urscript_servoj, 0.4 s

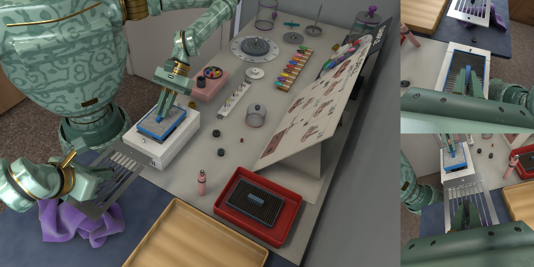R joints 101 26 -83 65 -83 101 -110, 587 -68 142, -30 63 -72, 90 43 0, 11. L joints 110 70 -100 135 -107 49 -12, 455 152 119, 29 -61 -74, -90 -43 0, 11. Torso joints 197. Base. Camera 1036 -89 725, -56 36 -75, 54 84 1
servoj([1.7695, 0.4572, -1.4531, 1.1290, -1.4512, 1.7595, -1.9159]) # right
rq_move(229) # right
servoj([1.9181, 1.2255, -1.7490, 2.3598, -1.8604, 0.8602, -0.2077]) # left
rq_move(230) # left
set_torso([0.197])
set_base([0.000, 0.000, 0.0000])

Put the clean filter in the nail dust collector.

servoj([1.7699, 0.4579, -1.4525, 1.1300, -1.4505, 1.7598, -1.9155]) # right
rq_move(238) # right
servoj([1.8979, 1.2187, -1.7592, 2.3545, -1.8830, 0.8512, -0.2009]) # left
rq_move(238) # left
set_base([0.000, 0.000, 0.0002])
